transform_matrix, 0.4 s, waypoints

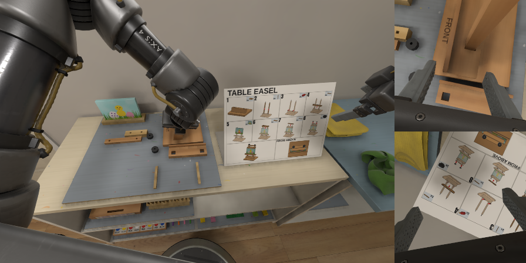R 531 -360 1054, 57 0 -82, -63 64 -44, 110. L 518 147 902, 52 29 -80, 25 -95 -18, 65. Camera 129 12 1300, 68 11 -73, 15 -99 0
right matrix: -0.527 -0.626 0.574 0.531 -0.765 0.644 0.000 -0.360 -0.370 -0.440 -0.819 1.054; gripper: 0.110
left matrix: 0.817 0.249 0.520 0.518 0.108 -0.952 0.286 0.147 0.567 -0.178 -0.805 0.902; gripper: 0.065

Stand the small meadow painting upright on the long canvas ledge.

right matrix: -0.527 -0.626 0.574 0.531 -0.765 0.644 0.000 -0.360 -0.370 -0.440 -0.819 1.134
left matrix: 0.818 0.250 0.518 0.512 0.109 -0.952 0.288 0.143 0.565 -0.179 -0.805 0.992
